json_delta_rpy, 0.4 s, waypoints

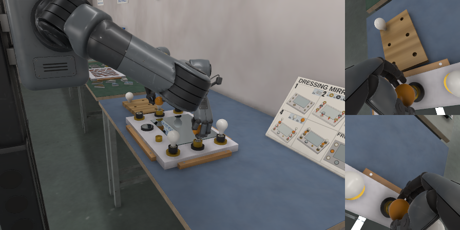R 499 -117 105, -1 41 -91, -16 -90 -40, 36, tips 16 16 124, 26 70 125, 6 68 125, -14 43 57. L 499 260 109, 9 -41 -91, 35 -84 41, 51, tips 17 -13 124, 27 -80 124, 6 -81 125, -13 -40 67. Base. Camera 19 -869 507, 41 84 -36, 90 -44 1

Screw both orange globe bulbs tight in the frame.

{"right": {"position": {"x": 0.5, "y": 0.4, "z": 0.1}, "rotation": {"roll": 0.1, "pitch": 0.0, "yaw": 0.5}, "grip": 0.43, "thumb": {"thumb_x": 0.0, "thumb_y": -3.4, "thumb_z": 0.1}, "index": {"index_x": 0.1, "index_y": 3.3, "index_z": 0.3}, "middle": {"middle_x": 0.0, "middle_y": 3.3, "middle_z": 0.4}, "ring": {"ring_x": 0.2, "ring_y": -0.8, "ring_z": 0.5}}, "left": {"rotation": {"roll": 0.0, "pitch": 0.0, "yaw": -0.1}, "grip": 0.38, "thumb": {"thumb_x": 0.0, "thumb_y": -6.3, "thumb_z": 0.0}, "index": {"index_x": -0.2, "index_y": 7.5, "index_z": 0.0}, "middle": {"middle_x": 0.0, "middle_y": 8.8, "middle_z": 0.0}, "ring": {"ring_x": -0.1, "ring_y": -0.1, "ring_z": -0.5}}, "base": {"forward": 0.0, "left": 0.0, "turn_left": 0.1}}
